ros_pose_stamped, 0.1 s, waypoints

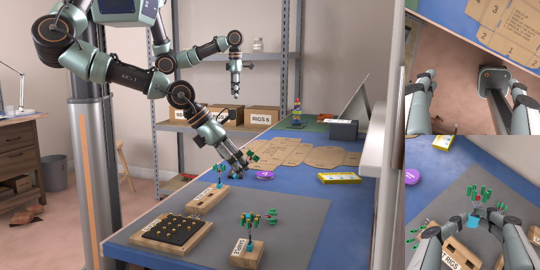R 409 -419 103, 59 3 -81, 28 -94 18, 14, tips 0 -15 145, 12 14 145, -12 17 146. L 420 312 209, 0 0 -100, 0 -100 0, 126, tips 0 75 145, 12 -74 147, -12 -74 147. Base. Camera 383 -1301 389, -7 97 -22, 100 6 -3
right_pose: {position: {x: 0.4092, y: -0.4188, z: 0.1029}, orientation: {x: 0.936, y: 0.165, z: 0.309, w: 0.040}}
right_gripper: {position: 0.0137}
right_thumb: {thumb_x: 0.0000, thumb_y: -0.0153, thumb_z: 0.1448}
right_index: {index_x: 0.0115, index_y: 0.0136, index_z: 0.1454}
right_middle: {middle_x: -0.0115, middle_y: 0.0173, middle_z: 0.1463}
left_pose: {position: {x: 0.4197, y: 0.3125, z: 0.2088}, orientation: {x: 1.000, y: 0.000, z: -0.001, w: 0.000}}
left_gripper: {position: 0.1261}
left_thumb: {thumb_x: 0.0000, thumb_y: 0.0751, thumb_z: 0.1454}
left_index: {index_x: 0.0115, index_y: -0.0741, index_z: 0.1465}
left_middle: {middle_x: -0.0115, middle_y: -0.0741, middle_z: 0.1465}
base: {forward: 0.0000, left: 0.0000, turn_left: 0.000}

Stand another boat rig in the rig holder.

right_pose: {position: {x: 0.3688, y: -0.4045, z: 0.1030}, orientation: {x: 0.881, y: 0.171, z: 0.439, w: 0.042}}
right_gripper: {position: 0.0000}
right_thumb: {thumb_x: 0.0000, thumb_y: -0.0066, thumb_z: 0.1416}
right_index: {index_x: 0.0115, index_y: 0.0096, index_z: 0.1434}
right_middle: {middle_x: -0.0115, middle_y: 0.0088, middle_z: 0.1433}
left_pose: {position: {x: 0.4197, y: 0.3126, z: 0.2088}, orientation: {x: 1.000, y: 0.000, z: -0.001, w: 0.000}}
base: {forward: 0.0002, left: 0.0002, turn_left: 0.000}
